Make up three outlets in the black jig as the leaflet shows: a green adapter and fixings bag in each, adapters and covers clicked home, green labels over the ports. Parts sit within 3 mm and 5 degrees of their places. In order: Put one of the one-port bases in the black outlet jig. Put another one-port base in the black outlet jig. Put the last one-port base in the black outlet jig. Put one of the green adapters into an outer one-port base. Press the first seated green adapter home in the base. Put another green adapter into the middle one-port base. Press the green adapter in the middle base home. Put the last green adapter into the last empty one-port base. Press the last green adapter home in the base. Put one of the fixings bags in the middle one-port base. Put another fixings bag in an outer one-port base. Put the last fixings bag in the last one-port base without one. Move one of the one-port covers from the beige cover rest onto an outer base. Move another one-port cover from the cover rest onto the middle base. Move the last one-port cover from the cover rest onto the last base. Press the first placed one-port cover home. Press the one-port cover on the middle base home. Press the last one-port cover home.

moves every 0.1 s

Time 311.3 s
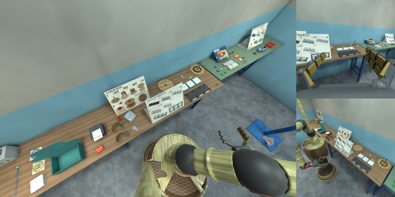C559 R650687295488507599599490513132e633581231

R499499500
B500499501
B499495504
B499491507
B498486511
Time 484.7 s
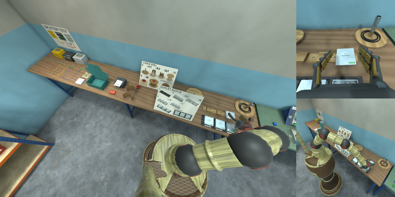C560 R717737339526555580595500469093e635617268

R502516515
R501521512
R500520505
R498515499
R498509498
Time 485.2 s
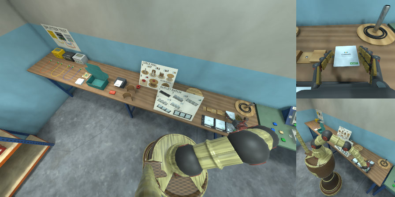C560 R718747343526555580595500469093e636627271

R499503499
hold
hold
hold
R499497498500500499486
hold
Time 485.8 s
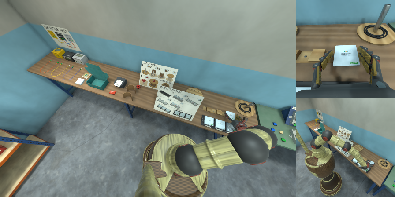C560 R718748343526555580595500469093e636628271

hold
hold
hold
hold
hold
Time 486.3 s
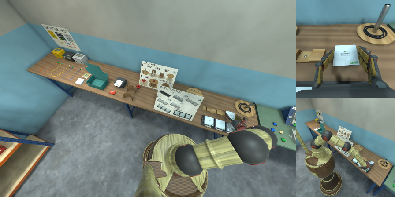C560 R718748343526554580595500469086e636628271

hold
R499496499
R498486497500500500490
R495474491
R489469472
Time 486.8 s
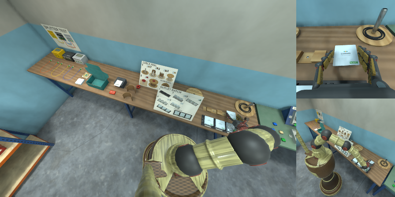C560 R717743341527554579595499468085e634623270

R483472454501501501500
R479481443501501501500
R479490443
R482502452500500500500
R487511463
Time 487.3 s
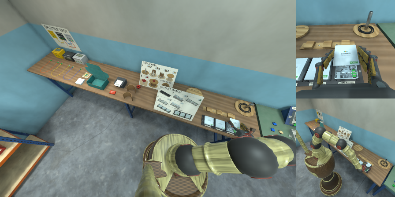C560 R709735316528554579594499466085e631611256

R492515479
R496514492
R498508499500501500500
hold
hold
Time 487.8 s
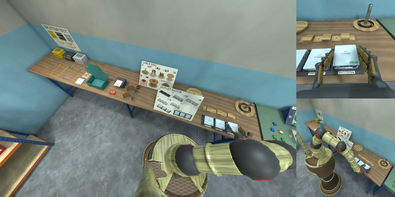C560 R706742311529554579594500466085e631615253

hold
R500501498
R501504498
R500505498
R499504499
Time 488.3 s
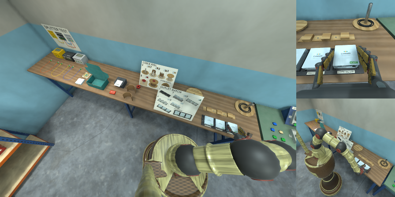C560 R707743310529554579594500466085e632616253

R498503499
R497502499
R498502499
R499502500
hold
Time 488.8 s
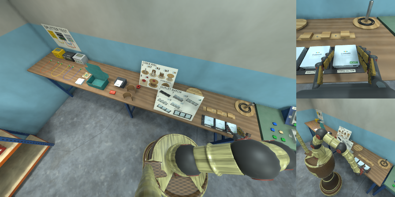C560 R706746311529554579594500466085e632618253

hold
hold
R499498499500500500510
R499498499500500500508
hold
hold
